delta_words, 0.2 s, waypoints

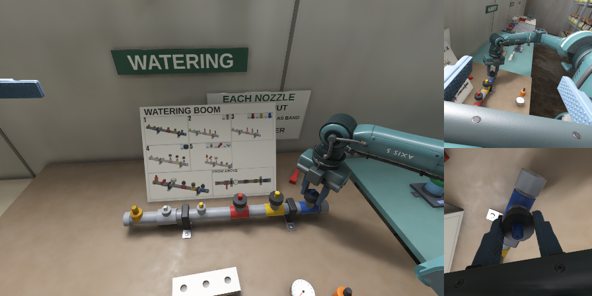R 248 449 380, 0 100 0, 65 1 -76, 37. L -228 99 193, 98 7 20, 20 0 -98, 110. Base. Camera 548, 0 60 80, 100 0 0

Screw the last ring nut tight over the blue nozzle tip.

R left 1 up 1 cw 42 tipright 1 close 9 L left 1 up 1
